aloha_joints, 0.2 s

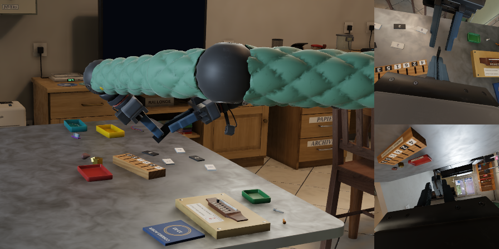R joints 73 22 -79 102 34 -46 47, 851 196 148, 63 63 -45, -71 71 1, 26. L joints 94 37 -103 67 140 -94 73, 880 224 133, -50 -50 -71, -71 71 0, 3. Torso joints 492. Camera 50 1581 514, 47 -86 -22, -87 -49 3
[1.645, 0.641, -1.803, 1.173, 2.445, -1.647, 1.270, 0.02, 1.271, 0.388, -1.370, 1.780, 0.591, -0.805, 0.819, 0.23, 0.492]

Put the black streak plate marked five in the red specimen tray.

[1.651, 0.641, -1.807, 1.164, 2.409, -1.621, 1.267, 0.00, 1.274, 0.436, -1.355, 1.860, 0.600, -0.840, 0.830, 0.23, 0.492]
